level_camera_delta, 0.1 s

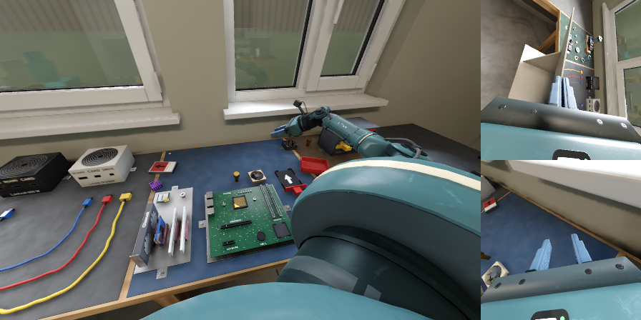R 164 362 670, -73 54 41, 48 0 87, 40. L -550 25 -289, -68 65 35, -2 -50 87, 2. Base. Head -42 38. Camera 463, 0 62 79, 100 0 0

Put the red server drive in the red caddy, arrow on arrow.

R499499499500500500500 L499500499501500500498 B502515532
